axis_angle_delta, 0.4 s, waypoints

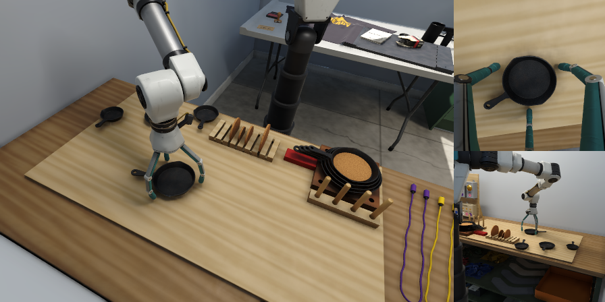R 452 -556 35, 0 0 -100, 97 23 0, 145, tips 0 -79 200, 68 39 199, -69 40 199. Base. Camera 874 -516 596, -66 18 -73, 20 98 6

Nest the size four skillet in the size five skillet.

position: 0.0 0.0 0.0; rotation: -0.14 -0.99 -0.03 0.1; gripper: 12.2; thumb: 0.0 1.2 0.0; index: -1.1 -0.7 0.0; middle: 1.1 -0.6 0.0
base: 0.0 0.0 0.0
